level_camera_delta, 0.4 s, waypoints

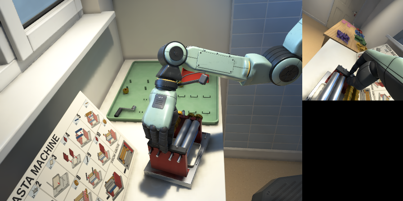R -21 577 565, -3 100 -4, -42 -5 -90, 4, tips 21 39 149, 22 70 150, 8 54 76, -13 52 67. Base. Camera 720, -7 59 81, 99 11 0

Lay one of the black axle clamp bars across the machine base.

R499506499500500500496t502515496i502485495m500499501r500500500 B500500500
